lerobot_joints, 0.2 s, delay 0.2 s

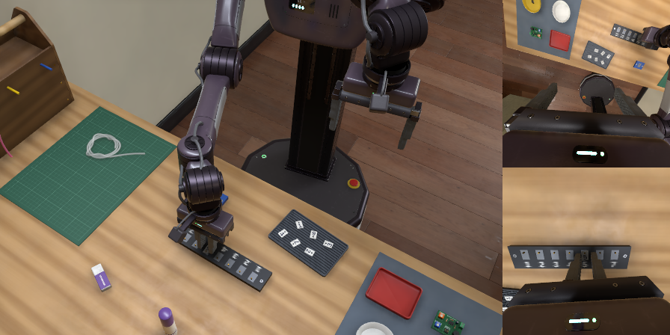R joints 50 -10 -9 44 -23 -92 42, 664 -59 827, 6 -1 -100, -11 -99 0, 18. L joints 146 21 -137 82 -81 53 133, 526 208 1162, 0 0 -100, 0 -100 0, 110. Torso joints 698. Camera 1141 230 1778, -59 -23 -78, -37 93 0
{"right_j1.pos": 50.3, "right_j2.pos": -10.2, "right_j3.pos": -8.7, "right_j4.pos": 44.3, "right_j5.pos": -22.8, "right_j6.pos": -92.2, "right_j7.pos": 42.5, "right_grip.pos": 16, "left_j1.pos": 146.5, "left_j2.pos": 20.9, "left_j3.pos": -137.1, "left_j4.pos": 82.0, "left_j5.pos": -81.0, "left_j6.pos": 52.9, "left_j7.pos": 132.9, "left_grip.pos": 100, "t1.pos": 698.1}

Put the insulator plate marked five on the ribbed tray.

{"right_j1.pos": 51.5, "right_j2.pos": -10.1, "right_j3.pos": -8.6, "right_j4.pos": 42.4, "right_j5.pos": -22.8, "right_j6.pos": -91.5, "right_j7.pos": 41.7, "right_grip.pos": 16, "left_j1.pos": 146.4, "left_j2.pos": 20.8, "left_j3.pos": -137.1, "left_j4.pos": 81.9, "left_j5.pos": -81.0, "left_j6.pos": 53.0, "left_j7.pos": 132.8, "left_grip.pos": 100, "t1.pos": 698.0}
